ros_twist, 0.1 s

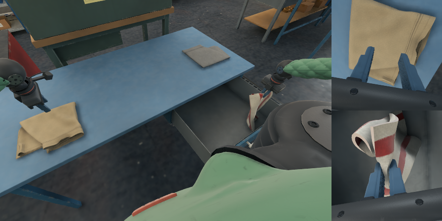R 349 -923 809, 8 0 -100, -100 2 -8, 9. L 762 161 999, 22 0 -98, -98 2 -22, 41. Base. Head -33 52. Camera 122 -46 1513, 51 -33 -79, -54 -84 0

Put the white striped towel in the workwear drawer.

right_twist: {linear: {x: 0.072, y: 0.006, z: -0.035}, angular: {x: -0.02, y: -0.08, z: 0.04}}
right_gripper: {position: 0.000}
left_twist: {linear: {x: 0.000, y: 0.000, z: 0.000}, angular: {x: 0.00, y: 0.00, z: 0.00}}
left_gripper: {position: 0.041}
cmd_vel: {linear: {x: 0.000, y: 0.000}, angular: {z: 0.00}}
head: {pan: 0.00, tilt: 0.00}
